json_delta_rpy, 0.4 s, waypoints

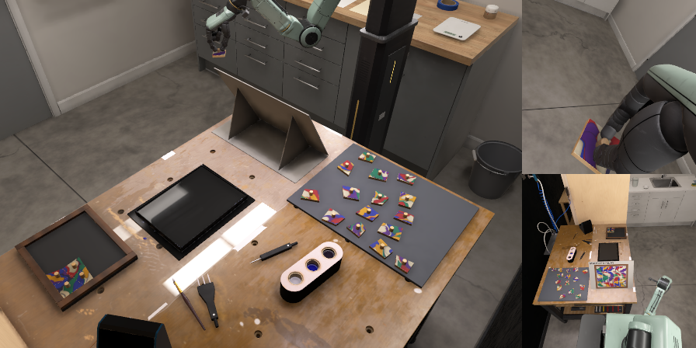R 357 505 184, 0 0 -100, 64 77 0, 0, tips 20 43 149, 21 72 150, 8 52 86, -13 48 77. Base. Camera -940 1520 1027, 52 -50 -69, -70 -72 0

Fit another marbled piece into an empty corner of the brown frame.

{"arm": {"position": {"x": -0.6, "y": 0.2, "z": 0.0}, "thumb": {"thumb_x": 0.6, "thumb_y": 1.0, "thumb_z": 0.1}, "index": {"index_x": 0.3, "index_y": -1.2, "index_z": -0.6}, "middle": {"middle_x": -0.1, "middle_y": -0.1, "middle_z": -0.2}, "ring": {"ring_x": 0.0, "ring_y": 0.0, "ring_z": -0.1}}, "base": {"forward": 59.9, "left": 2.6, "turn_left": 5.2}}
